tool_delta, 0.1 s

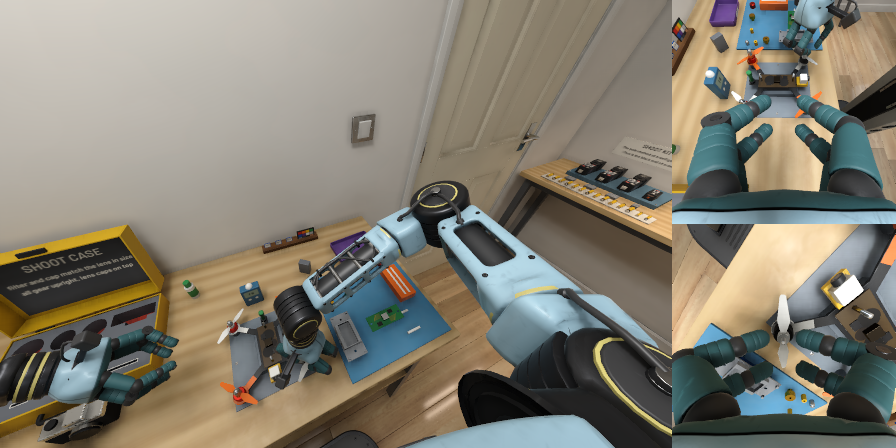R -66 591 186, 0 100 0, -93 0 36, 22, tips 19 -20 107, 19 18 107, -19 19 107, -19 -19 107. L -319 469 143, 72 62 32, 41 0 -91, 26, tips 19 21 131, 19 -21 131, -19 -21 131, -19 21 131. Base. Camera 1458, 0 67 75, 100 0 0

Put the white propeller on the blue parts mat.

R500500501501500500504t500499502i500503502m500502502r500498502 L500500500500500500499t500500500i500500500m500499500r500501500 B500500500
